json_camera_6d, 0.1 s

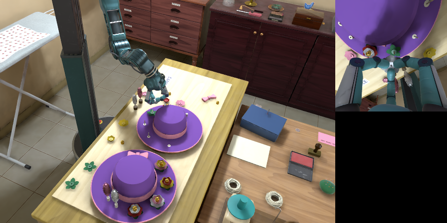R -63 -50 1358, -4 74 67, -100 -6 0, 12, tips 0 -13 136, 13 7 136, -13 7 136. Base. Camera 1001, 5 -73 -68
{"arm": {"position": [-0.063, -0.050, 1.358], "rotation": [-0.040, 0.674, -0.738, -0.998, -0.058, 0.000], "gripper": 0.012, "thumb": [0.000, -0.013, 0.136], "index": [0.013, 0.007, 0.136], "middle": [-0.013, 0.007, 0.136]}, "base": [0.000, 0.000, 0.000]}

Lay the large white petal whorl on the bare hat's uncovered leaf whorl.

{"arm": {"position": [-0.072, -0.041, 1.361], "rotation": [-0.032, 0.673, -0.739, -0.998, -0.063, -0.015], "gripper": 0.000, "thumb": [0.000, -0.009, 0.133], "index": [0.006, 0.003, 0.131], "middle": [-0.006, 0.003, 0.131]}, "base": [0.000, 0.000, 0.000]}
